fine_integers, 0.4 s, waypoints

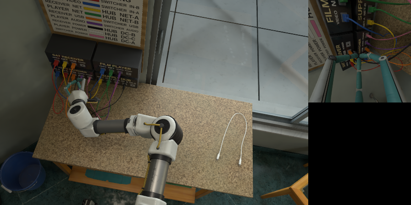R 692 188 293, 79 34 -51, -61 48 -63, 6, tips 0 -13 200, 8 2 199, -7 2 199. Base. Camera 83 -175 1419, 45 -2 -89, 12 -99 8
69232,18801,29284,-12158,17296,-2542,584,0,-1317,19957,752,173,19928,-690,160,19914,0,0,0

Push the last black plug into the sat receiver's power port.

73266,18536,29399,-12141,17242,-2500,226,0,-1303,19955,-523,-8,19521,538,-29,19498,1,5,1
